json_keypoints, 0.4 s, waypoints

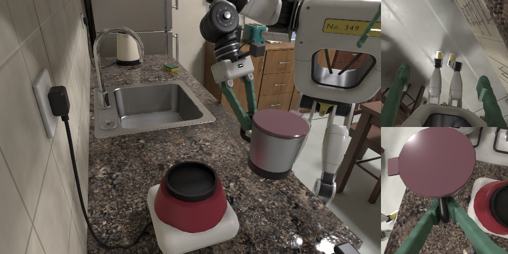R 761 -207 1140, 20 48 -86, 93 -37 0, 2. L 347 78 1281, 0 0 -100, 0 -100 0, 124. Camera 1308 -105 1438, -78 -38 -50, -45 89 2
{"right": {"points": [737.2, -264.6, 1242.6, 750.6, -203.4, 1139.7, 770.7, -211.5, 1139.8]}, "left": {"points": [347.0, 77.9, 1400.8, 346.9, 5.7, 1281.0, 346.8, 149.7, 1280.7]}}

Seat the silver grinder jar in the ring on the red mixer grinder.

{"right": {"points": [714.9, -264.7, 1276.7, 756.5, -215.6, 1174.9, 769.2, -231.0, 1174.6]}, "left": {"points": [346.5, 78.0, 1401.0, 346.4, 5.9, 1281.0, 346.4, 149.9, 1281.0]}}
